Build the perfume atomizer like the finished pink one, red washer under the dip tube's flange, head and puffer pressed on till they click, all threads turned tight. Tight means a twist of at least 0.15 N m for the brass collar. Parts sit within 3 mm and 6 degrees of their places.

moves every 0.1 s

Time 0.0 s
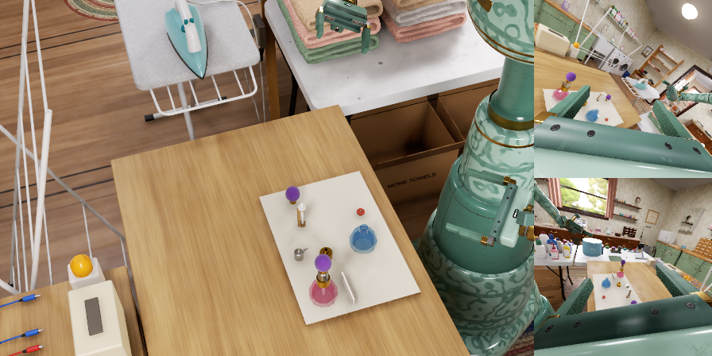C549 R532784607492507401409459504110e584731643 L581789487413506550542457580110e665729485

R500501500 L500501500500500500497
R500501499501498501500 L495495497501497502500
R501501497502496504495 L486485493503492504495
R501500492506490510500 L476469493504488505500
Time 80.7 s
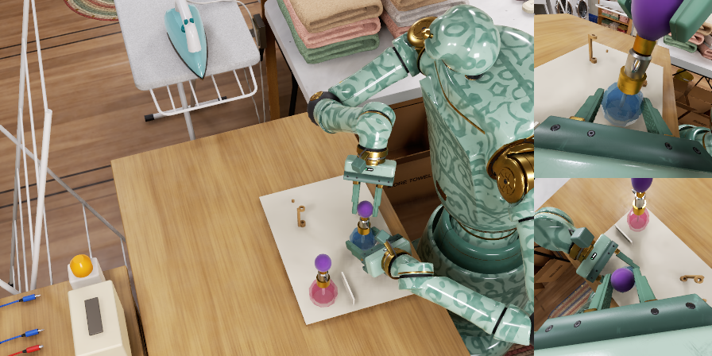C549 R539837516489587453403500524036e520829597 L538864520453538580586500551065e627841440

hold
R500503500
R500506500
R500508500
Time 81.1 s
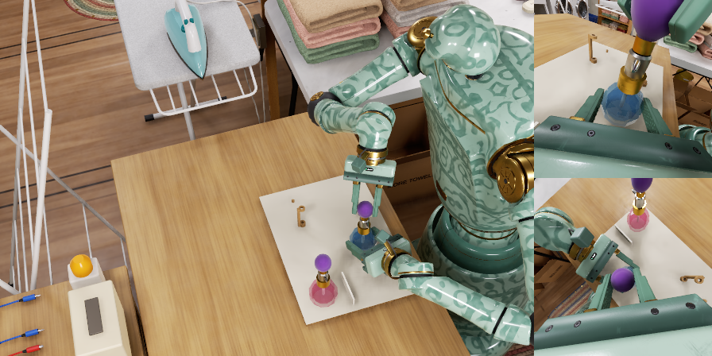C549 R539837516489587452403500524036e521829597 L538864520453538580586500551065e627841440

R500510500
R500512500
R500512500
R500513500
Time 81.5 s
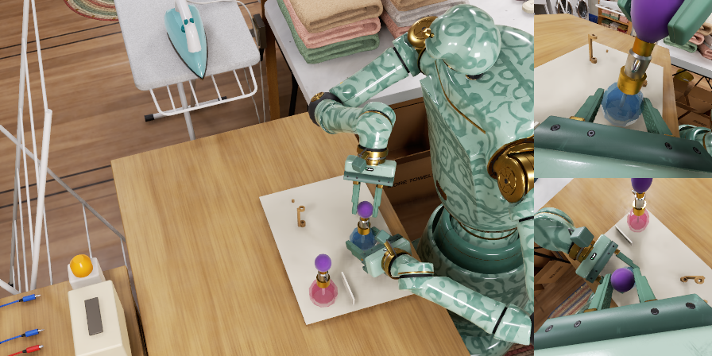C549 R539837516488587451403500524036e521830597 L538864520453538580586500551065e627841440

R500514500
hold
hold
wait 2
R500506500
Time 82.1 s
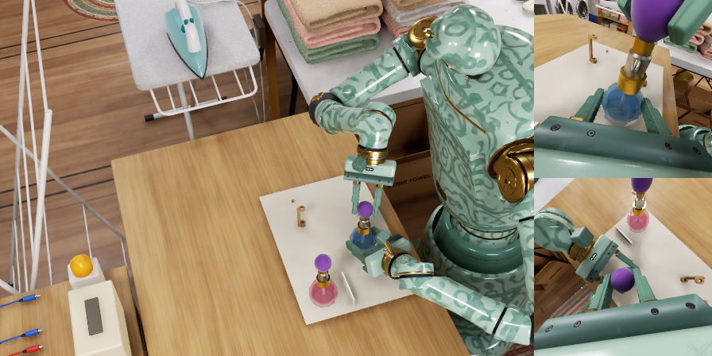C549 R539837516488586451403500524036e521831597 L538864520453538580586500551065e627841440

R500500500
R500498500
hold
R501498501
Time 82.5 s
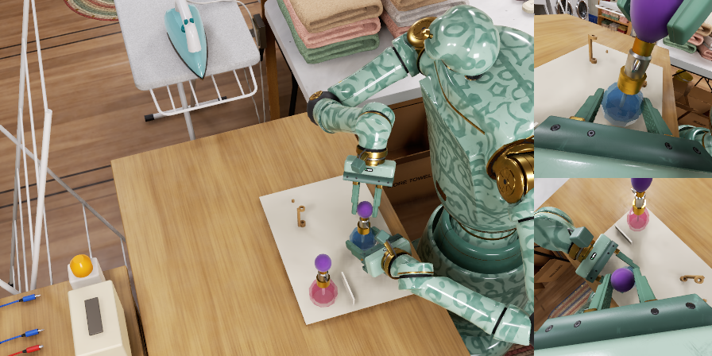C549 R539837516489588453403501524036e520829597 L538863520453538580586500551065e627841440

hold
R500501500
hold
hold
hold
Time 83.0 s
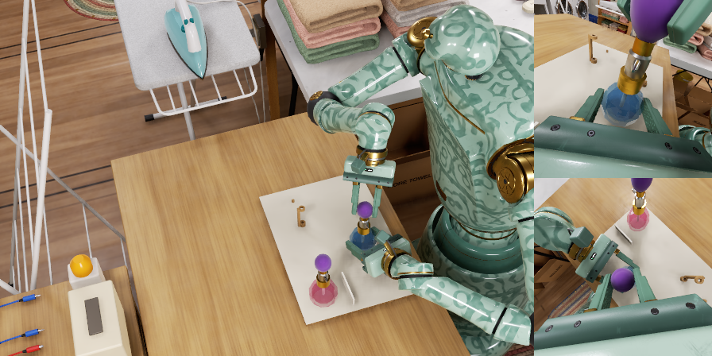C549 R539837516489588453403501524036e520829597 L538863520453538580586500551065e627841440

hold
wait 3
R501501500500500500526 L501501500499500500523
hold
hold
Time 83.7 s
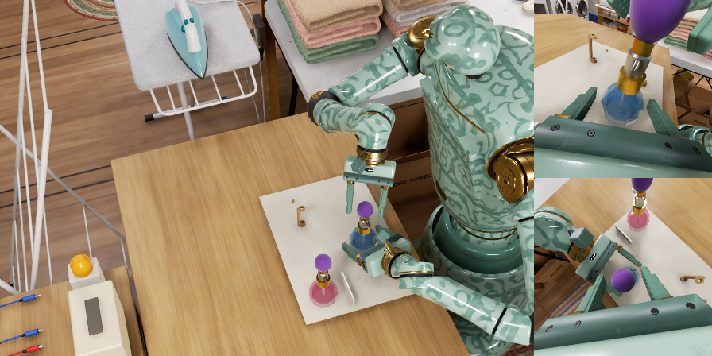C549 R539837516489588453403501524062e520829597 L538863520453539579586500551088e627840440

R500501501 L500501500
hold
R501496503 L502499496
R502488506500500501505 L507496490
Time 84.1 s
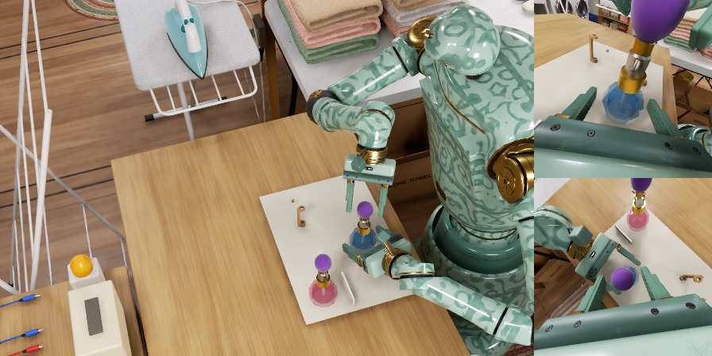C549 R539835517489588453403501524062e520828597 L539863518453539579586500551088e627840439

R504479513 L512492483
R505472520500500500516 L516489476
R506471527 L517485472
R508474531501499500505 L517481472501500501500
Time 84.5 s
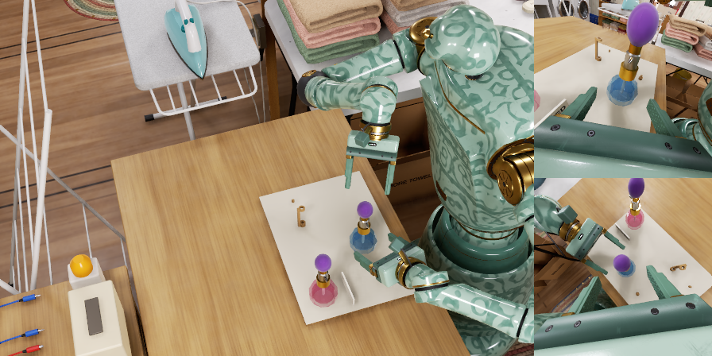C549 R542824526488587453403500524085e514816602 L545857508453539579586500551088e635828434

R507480528e491475517 L514481477
R505486520 L510485485
R503493511 L505491492
L502497497
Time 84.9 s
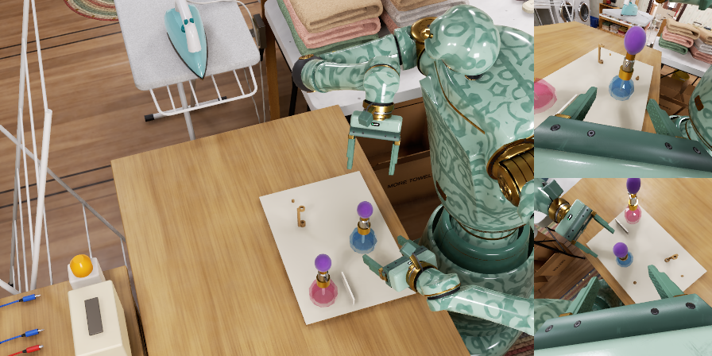C549 R543818533489588453403499523085e512808608 L549851502453538580586501551088e640815431

hold
hold
hold
hold
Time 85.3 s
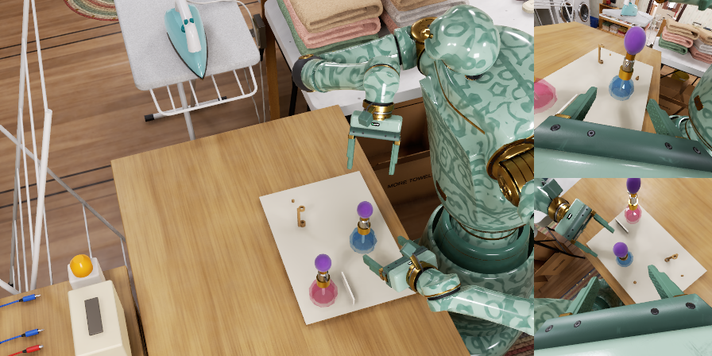C549 R543818533489588453403500523085e511807608 L549851502453538580586500551088e640815431

hold
hold
hold
hold
